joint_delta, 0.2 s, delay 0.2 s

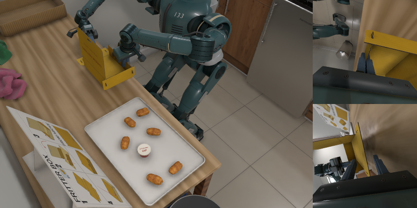R joints 61 69 -67 108 -40 44 -164, 462 -160 898, 21 91 -36, 1 -37 -93, 51. L joints 120 31 -109 107 -59 64 -22, 412 35 927, 0 -31 -95, 100 1 0, 1. Torso joints 261. Base. Camera 905 907 1777, -41 -52 -75, -80 60 1

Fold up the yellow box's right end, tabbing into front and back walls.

R521478491518463477552449 L500501500501500499500499 B500500500
